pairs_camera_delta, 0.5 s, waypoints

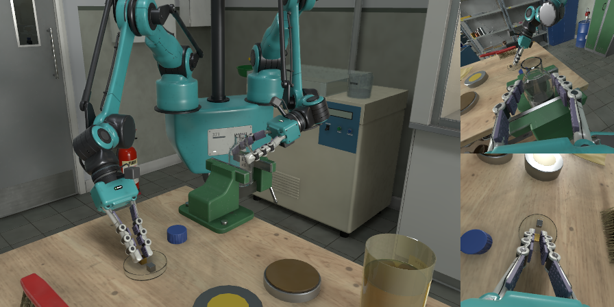R -186 201 844, 45 87 -20, -73 23 -64, 11. L 35 -2 1074, -82 47 -33, -50 -30 82, 64. Camera 505, 1 -94 -34

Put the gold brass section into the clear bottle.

R: position x=+70 y=-143 z=+48 rotation rx=+0.6 ry=-3.4 rz=-0.2 grip=-11 | L: position x=+0 y=+1 z=+0 rotation rx=-0.1 ry=+0.1 rz=-0.1 grip=-10
